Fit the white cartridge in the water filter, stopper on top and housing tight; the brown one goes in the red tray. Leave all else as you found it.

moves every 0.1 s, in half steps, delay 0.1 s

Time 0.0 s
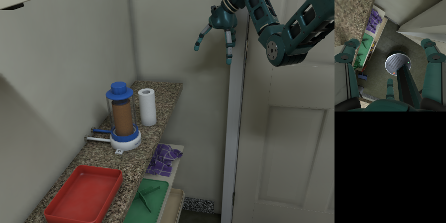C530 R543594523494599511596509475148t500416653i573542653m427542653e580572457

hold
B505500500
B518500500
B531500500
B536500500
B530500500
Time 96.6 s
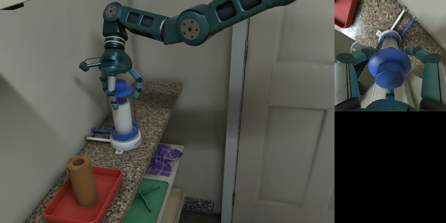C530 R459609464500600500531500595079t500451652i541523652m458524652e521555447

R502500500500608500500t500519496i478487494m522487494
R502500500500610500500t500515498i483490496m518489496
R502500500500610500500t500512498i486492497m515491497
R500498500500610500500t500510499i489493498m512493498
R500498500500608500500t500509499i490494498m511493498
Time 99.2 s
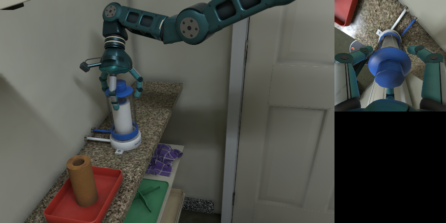C530 R459609464500600500503500600090t500447652i546527652m454526653e516548449

R502500498
R502500500500498500500
hold
hold
R500500500500504500500t500503500i497498500m503498500
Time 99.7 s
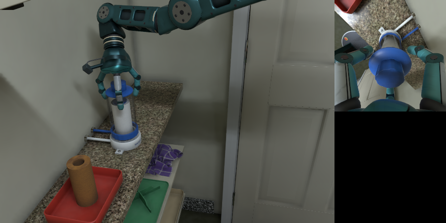C530 R459609464500600499485500599090t500447652i546527652m454526653e513541449

R500500500500512500500t500505500i496497500m504498500
R500500500500536500500t500505500
R500502500500562500500t500501500i499499500m501499500
R500502502500586500500t500509499i488493498m512493498
R502500502500604500500t500518497i478487495m522487495
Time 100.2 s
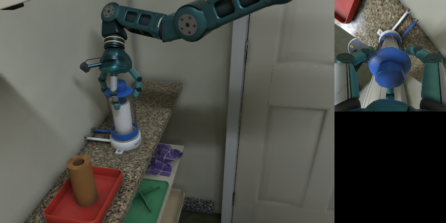C530 R459609464500600500520500598083t500450653i543525652m457525653e521555447

R502500500500610500500t500523495i473485492m527485492
R500498500500610500500t500520496i478487494m522487494
R500498500500610500500t500516497i482489496m518490496
R500498500500610500500t500513498i485491497m514491497
R500498500500608500500t500511499i488493498m512493498
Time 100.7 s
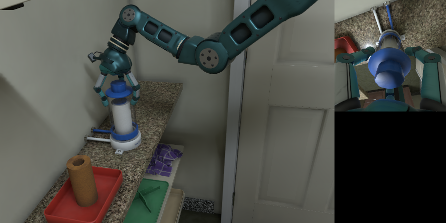C530 R459609464500600500594500533079t500451652i541524652m459523652e531571438

R500498500500602500500t500510499i489493498m510493498
R498498502500564502500t500509499i490494499m510494498
Ri491494499m509494498
Ri490494499m510494498
hold
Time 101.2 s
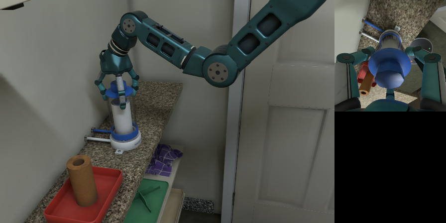C530 R459609464499600500597501475080t500451652i541524652m459524653e533574433

Rt500507499i492495499m508495499
Rt500502500i497498500m503498500
R500498502500496500500t500499500i501500500m499500500
R500498502500492500500t500499500i501501500m499501500
R498498502500486498500t500498500i502501500m499501500
R500500500500464498500t500498500i502501500m498501500
R502500500500440500500t500497500i503502500m498501500
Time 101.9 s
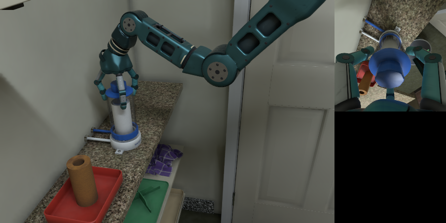C530 R459609464500600500598500480084t500449653i543525652m456525653e532573434

R502500500500416500500t500498500i502501500
R500500500500400500500i502501500m498501500
R500500502498392500500
R500500502498390500500
R498500500500390500500
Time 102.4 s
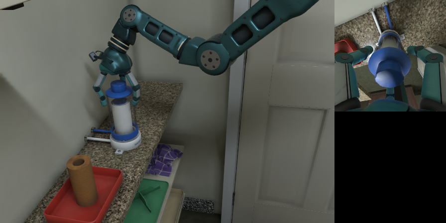C530 R459609464500600500582500557089t500447653i546526653m454527653e529567442

R498500500500394500500
R498498500500406500500
R498498500500418500500
R500500500500430500500
R502500498500460500500
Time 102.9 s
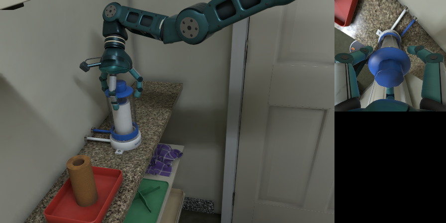C530 R459609464500600500503500600090t500447653i546526653m454527653e516548449

R502500498500488500500
hold
R500500500500500500500
hold
hold
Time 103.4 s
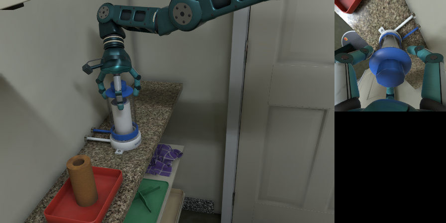C530 R459609464500600500485500599090t500447653i546526653m454527653e513541449

R500500500500504500500t500503500i497498500m503498500
R500500500500510500500t500505500i496498500m504498500
R500500502500536500500i496498500
R500500502500564500500t500501500i499500500m501500500
R500502502500586500500t500507499i492495499m508496499
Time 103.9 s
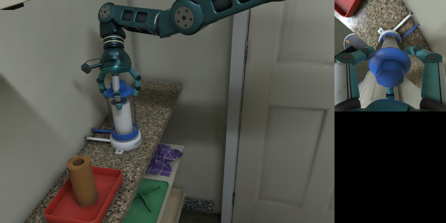C530 R459609464500600500505500600083t500450653i543525653m457525653e518550448

R502502500500602500500t500515497i482489496m518490496
R502500500500610500500t500523495i473485492m527485492
R502500500500610500500t500520496i477487494m523487494
R500498500500610500500t500516498i481489496m518489496
R500498500500610500500t500513498i484491497m515491497
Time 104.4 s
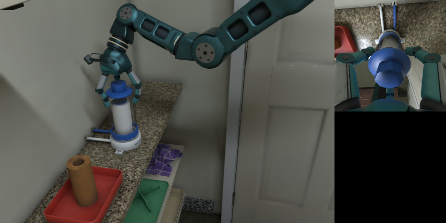C530 R459609464501600500585500552079t500451652i541523652m459524652e530569440

R500498500500608502500t500511499i487492498m513493498
R500498500500600502500t500510499i488493498m511493498
R498498500500564500500i489493498m510494498
Ri490494498
Ri490493498
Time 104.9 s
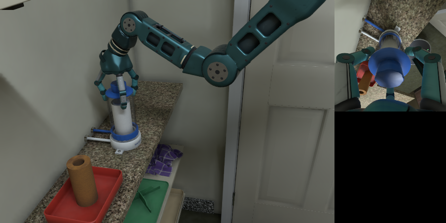C530 R459609464500600500597500475080t500451652i541524652m459524652e533573433

Rt500509498
Rt500507499i492495499m508495499
Rt500502500i497498500m503498500
R498498502500496500500t500499500i501500500m499500500
R498498502500492500500t500499500i501501500m499501500
R500498502500486500500t500498500i502501500m499501500
R500500500500464500500t500497500i502501500m499501500
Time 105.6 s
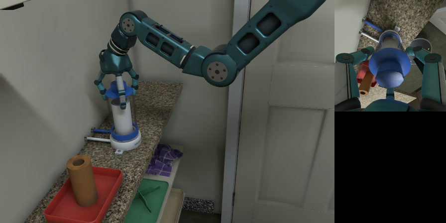C530 R459609464500600500598500478084t500450652i543525652m456525653e532573434

R500500500500440500500i502501500m498501500
R502500500500416498500i502501500
R502502500498398498500i502501500m498501500
R500500502498392500500
R498500502500392502500
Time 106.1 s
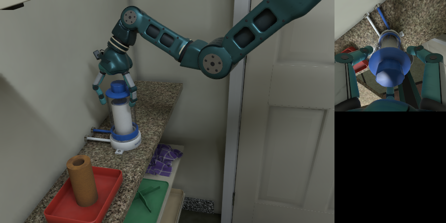C530 R459609464501600500588499548089t500447652i545526652m454526653e529567442

R498500500500390502500
R500500500500392500500
R500498500500406500500
R498498500500418500500
R498500500500430500500
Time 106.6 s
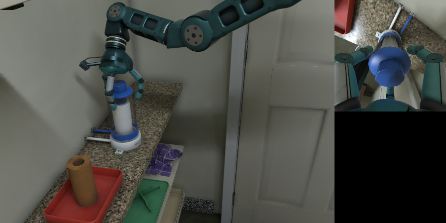C530 R459609464500600500511500599090t500447652i546526652m454527653e517548448

R500500498498460500500
R502500498500488498500
hold
R500500500500500500500
hold
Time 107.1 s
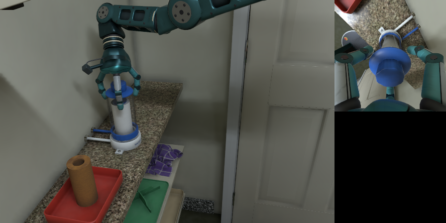C530 R459609464500600500485500599090t500447652i546526652m454527653e513540449

hold
R500500500500504500500t500504500i497498500m503498500
R500500500500510500500t500505500i496497500m504498500
R500500500500536500500t500505500m504498500
R500500500500564500500t500501500i499500500m501500500
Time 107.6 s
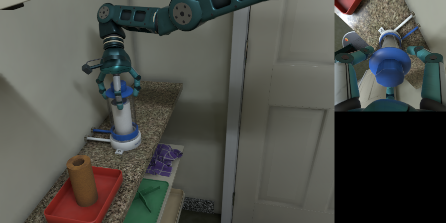C530 R459609464500600500488500599085t500449652i544525652m456526653e514542449

R502500502500588500500t500509499i489494498m510494498
R502500502500602500500t500517497i479488495m521488495
R500500502500608500500t500522496i474485493m526485493
R500500500500610500500t500520497i478487495m521488495
R500500500500610500500t500516497i482489496m517490496
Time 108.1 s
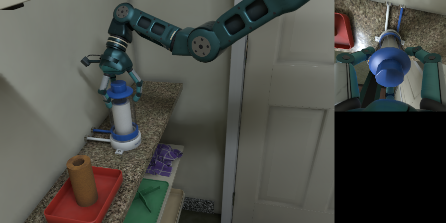C530 R459609464500600500572500569079t500451652i541523652m459523652e528566442

R500500502500610500500t500513498i485491497m514492497
R500500500500610500500t500511498i487492498m512493498
R500498500500602500500i489493498m510494498
R500498502500562500500t500510499i489493499m510494499
Ri490493499m510494499
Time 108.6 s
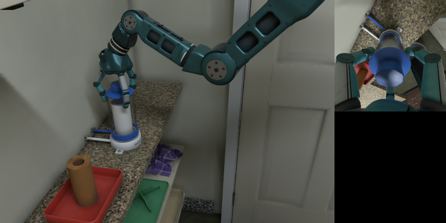C530 R459609464500600499598500479080t500451652i541524652m459524652e533573434

R500498502502504500500
Ri490493498
hold
R500498502500498500500t500507499i492495499m507495499
Rt500502500i497498500m503498500
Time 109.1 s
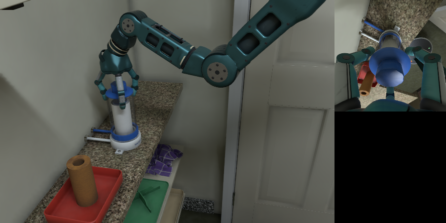C530 R459609464500600500597500475080t500451652i541524652m459524652e533573433

R500498502500496500500t500499500i501500500m499500500
R500498502500492500500t500499500i501501500m499501500
R500500502500486500500t500498500i502501500m498501500
R500500502500466500500t500498500i502501500m498501500
R500502500500440500500t500497500i503502500m498501500
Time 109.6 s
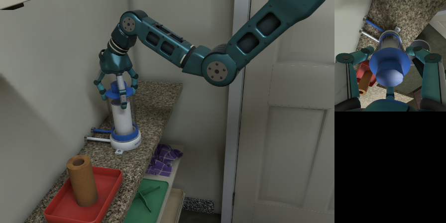C530 R459609464500600500599500489085t500448653i543525653m456526653e532573435

R502502500500416500500t500498500i502501500
R502500500498400500500t500499500i502501500m499501500
R498498500498392500500
R498500502500390500500
R498500500500390500500
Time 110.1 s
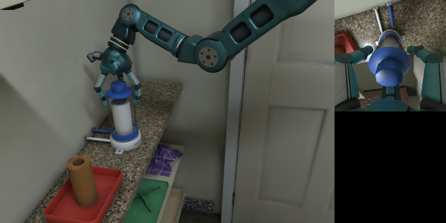C530 R459609464500600500569500573089t500447653i546526653m454526653e527564443

R498500500500394500500
R500498500500406500500
R500500500500418500500
R500500500500430500500
R500498498500458500500
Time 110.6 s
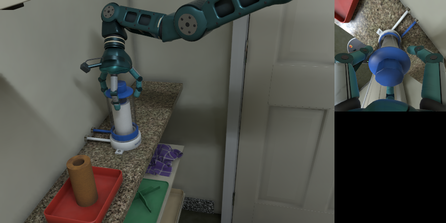C530 R459609464500600500491500600089t500447653i546526653m454526653e514543449

hold
hold
Rt500501500
R500500502500504500500t500505500i496498500m504498500
R500502502500512500500
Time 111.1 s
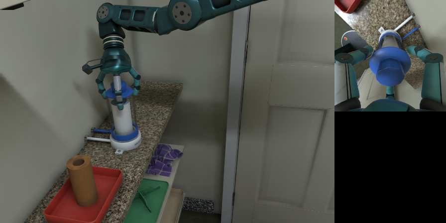C530 R459609464500600500485500599089t500447653i546526653m454526653e513541449

R500502500500536500500t500505500i496498500m504498500
R500500500500564500500t500503500i497498500m503498500
R500500502500588500500t500511499i487493498m513493498
R502500502500602500500t500519496i477487494m523487494
R502500500500608500500t500521495i476486493m525486493
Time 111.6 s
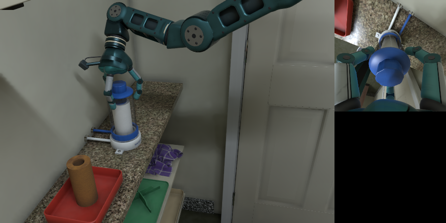C530 R459609464500600500548500588079t500451653i541523652m459524653e523559446

R500500500500610500500t500517497i481489495m520488495
R500498500500608502500t500514498i485491497m517490497
R500498500500608502500t500511498i488493497m514492497
R500498500500610500500t500510499i490494498m512493498
R500498500500602500500t500509499i491495499m510494498
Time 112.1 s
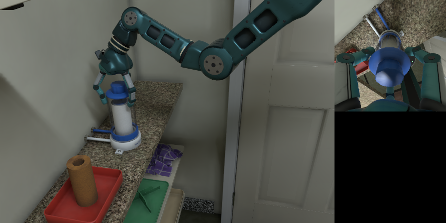C530 R459609464500600500600500503079t500451652i541523652m458524652e532572436

R498498500500564502500
hold
Rm511493498
Rm511493498
Rt500506499i493496499m508495499
Rt500502500i498499500m503498500
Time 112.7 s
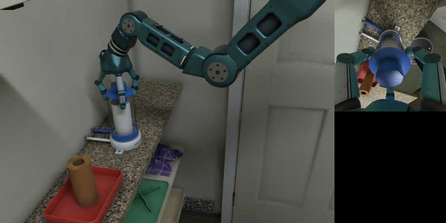C530 R459609464500600500597500475080t500451652i541524652m458524652e533573433

R500498502500496500500t500499500i501500500m499500500
R500498502500492500500t500499500i501501500m499501500
R500498500500486500500t500498500i502501500m499501500
R500500500500464500500t500497500i502501500m498501500
R500500500500440498500t500497500i503502500m498501500
R502500500500416498500i502501500
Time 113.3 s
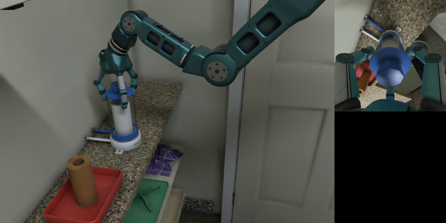C530 R459609464500600500600500495086t500448653i543525652m455526653e532572436

R502502500500400500500i502501500
R500502502498392500500
R498500502498390500500i501501500
R498498500500390500500
R498498500500394500500
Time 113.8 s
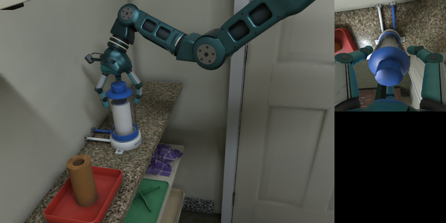C530 R459609464500600500561500580089t500447653i545526652m454526653e524560445

R498498500498406500500
R498500500500418500500
R500500500500430500500
R502500498500460500500
R502500498500488500500
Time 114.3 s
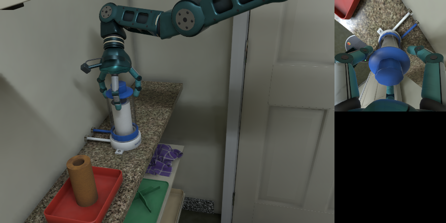C530 R459608464500600500487500599089t500447653i546526652m454526653e513541449

R502502500500498500500
hold
hold
R500500500500504500500t500503500i497498500m503498500
R500500500500512500500t500505500i496497500m504498500
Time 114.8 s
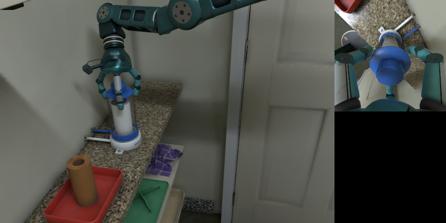C530 R459609464500600500485500599089t500447653i546526652m454526653e513541449

R500500500500536500500m504498500
R500500500500564500500t500501500i499500500m501500500
R500500500500588500500t500509498i489494498m511494498
R502500502500602500500t500517497i478487495m522488495
R502500500500608500500t500522495i473485492m527485492
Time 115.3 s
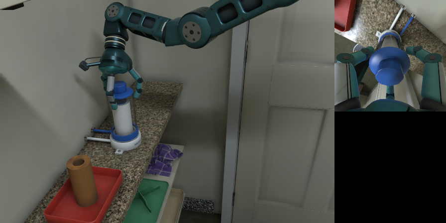C530 R459609464500600500539500592081t500451652i542524652m458524652e523559446

R500500500500610500500t500518496i477487494m522487494
R500500500500610500500t500515498i481489496m519489496
R500498500500610500500t500512498i485491497m516491497
R500498500500608500500t500510499i487492498m513492498
R500498500500600502500t500509499i488493498m512493498
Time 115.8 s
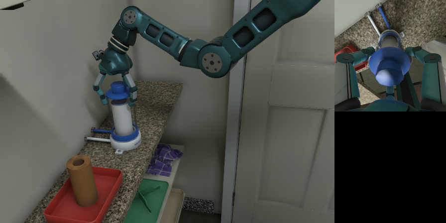C530 R459609464501600500599499513079t500451652i541524652m459524652e532572436

R500498500500562502500i489494498m511493498
R498498500500522502500t500508499
R498498502500504500500
hold
Rt500506499i492495499m508495499
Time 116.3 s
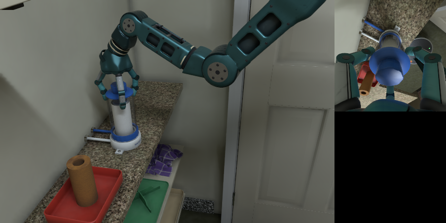C530 R459609464500600499597500475080t500451652i541524652m458524652e533573433

Rt500502500i497498500m503498500
R500498502500496500500t500499500i501500500m499500500
R500498502500492500500t500499500i501501500
R500498500500486500500t500498500i502501500m499501500
R500500500500464500500t500497500i502501500m499501500
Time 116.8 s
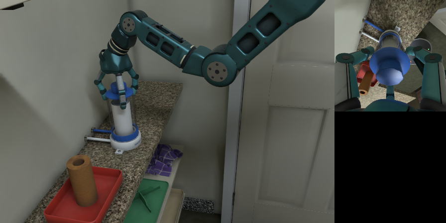C530 R459609464500600500598500480084t500450652i543525652m456525653e533573434

R502502500500440500500i503501500m498501500
R502502502500416500500m498501500
R500500502500400500500
R498498500500392500500
R498500500500390500500
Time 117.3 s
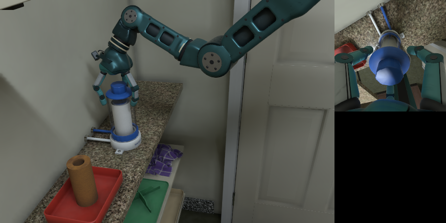C530 R459609464500600500582500557089t500447652i545526652m454526653e529567442

R498500500500390500500
R500500500500394500500
R500498500498406500500
R498500500500418500500
R500500500500430500500
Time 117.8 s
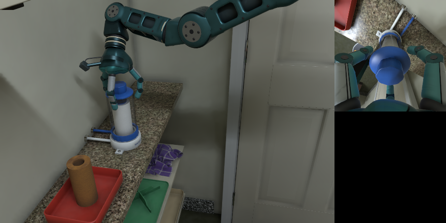C530 R459609464500600500503500600089t500447652i545526652m454526653e517548449

R502500498500460500500
R500500500500488500500
hold
R500498500
hold
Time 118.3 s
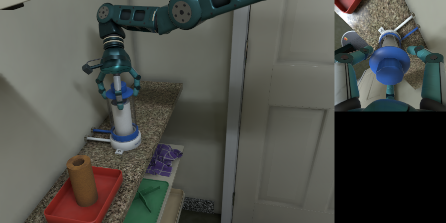C530 R459609464500600500485500599089t500447652i545526652m454526653e513541449

hold
R500500500500502500500t500504500i497498500m503498500
R500500500500510500500t500505500i496497500m504498500
R500500502500536500500t500505500
R500500502500564500500t500504500i495497500m505497500
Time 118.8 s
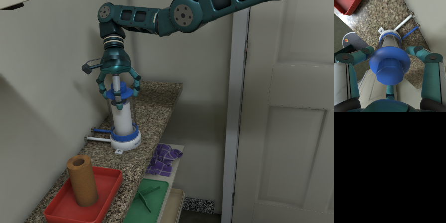C530 R459609464500600500492500600083t500450652i543525652m457525653e514543449

R500500502500588500500t500513498i484491497m516491497
R502502502500602500500t500522496i474485493m526485493
R502500500500608500500m524486493
R500500500500610500500t500518497i480488495m519489495
R500500500500610500500t500514498i484490497m515491497
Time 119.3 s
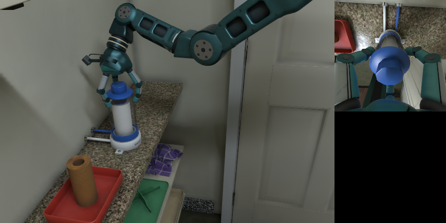C530 R459609464500600500579500561079t500451652i541524652m459523652e528566442

R500500500500610500500t500512498i487492497m512492497
R500500500500608500500t500510499i489493498m510494498
R500498500500602500500i490494498m509494498
R498498502500564500500t500509499i491494499
Ri491494499
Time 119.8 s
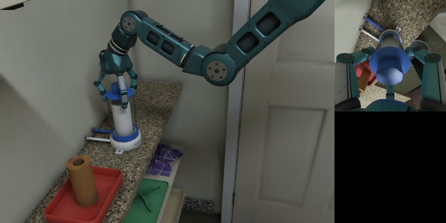C530 R459609464500600499597500476080t500451652i541524652m459524652e533573434

Ri490494499
R500498502500500500500
hold
hold
R500498502500498500500t500507499i492495499m507495499
R500498502500496500500t500502500i497498500m502498500
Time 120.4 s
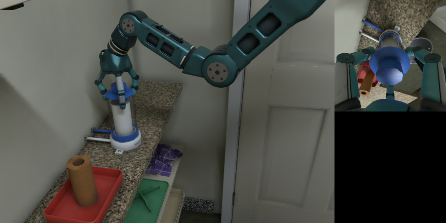C530 R459609464500600500597500475080t500451652i541524652m459524652e533573433

R500498502500492500500t500499500i501500500m499500500
R498498502500486500500t500499500i501501500m499501500
R500500502500468500500t500498500i502501500m498501500
R500500500500446500500t500497500i502501500m498501500
R502500500500422498500i503501500m498501500
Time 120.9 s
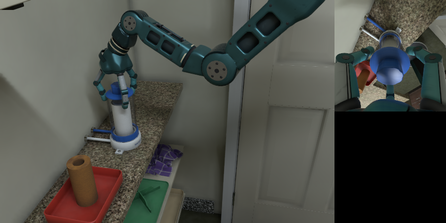C530 R459609464500600500600500493085t500449653i543525653m456525653e533573435

R500500500500402498500
R500500502498392500500i502501500
R500500502498398500500
R498500500498436502500
hold
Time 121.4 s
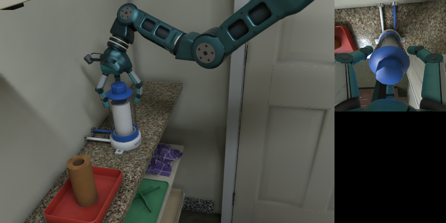C530 R459609464500600500567500575089t500447653i546526653m455526653e526563444

R500500500500496500500
hold
hold
R500500500500502500500t500503500i498499500m502499500
R500500500500504500500t500505500i496498500m504498500
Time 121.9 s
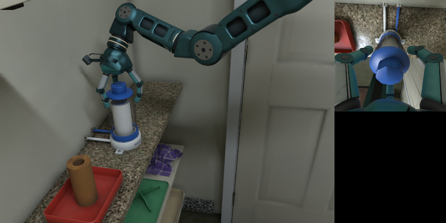C530 R459609464500600500565501576089t500447653i546526653m455526653e526563444

R500500500500504500500t500505500
R500500500500504500500t500500499i496498500m504498500
R500500500500508500500t500499500i496497500m500500499
R500500500500516500500t500506499i493496499m507496499
R500500500500538500500t500519497i479488495m521488495
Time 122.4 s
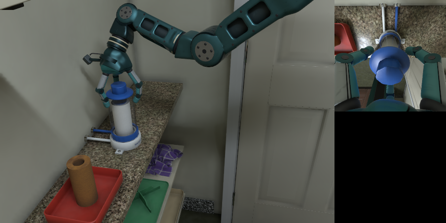C530 R459609464500600500571501570082t500449652i541524653m457525652e527564443

R500500500500558500500t500529493i467481488m534481489
R502498500500564500500t500529493i466480487m536479487
R500498498500562500500t500527494i469482489m533481489
R500498498500562500500t500525494i472484490m530483490
R500498500500562500500t500522495i474485491m528484491
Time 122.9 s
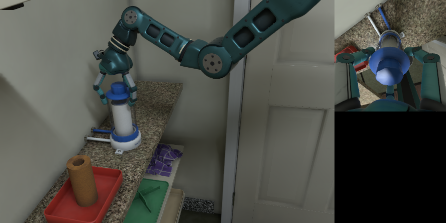C530 R459609464500600499598500521078t500452652i539523652m459524652e532571438

R500498500500562500500i475486492m527485492
R500498500500556500500t500521496i476486493m526485493
R498498500500536500500t500520496i477487493m525486493
hold
hold
